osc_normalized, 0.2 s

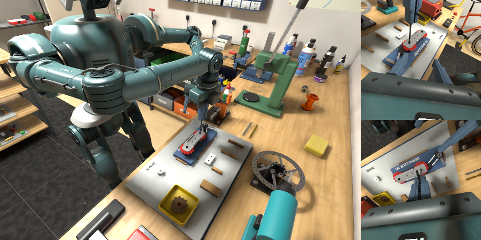R 457 76 147, 0 -1 -100, 22 98 0, 3. L 385 139 100, 34 -81 -47, -92 -39 0, 60. Base. Camera 678 -404 557, -42 65 -64, 82 57 3

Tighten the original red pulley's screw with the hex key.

[0.000, -0.005, -0.006, 0.002, -0.002, -0.315, 0.99, 0.000, 0.000, 0.000, 0.000, 0.000, 0.000, -0.10, 0.000, 0.000, 0.000]
